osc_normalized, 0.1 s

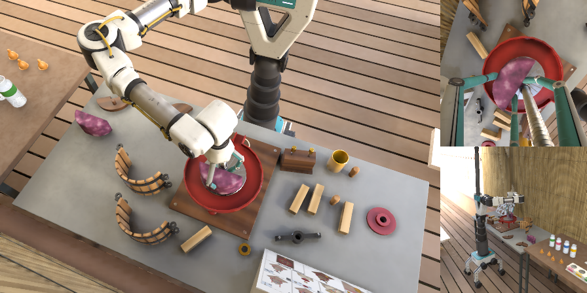R 486 -24 195, 0 1 -100, -100 6 0, 56, tips 0 -47 199, 23 16 198, -23 16 198. Base. Camera 855 126 1091, -45 -18 -88, -33 94 -2

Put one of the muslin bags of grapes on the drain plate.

[-0.003, 0.003, -0.012, 0.004, -0.001, -0.005, 0.53, 0.000, 0.000, 0.000, 0.000, 0.000, 0.000, 0.000, 0.000, 0.000, 0.000, 0.000, 0.000]
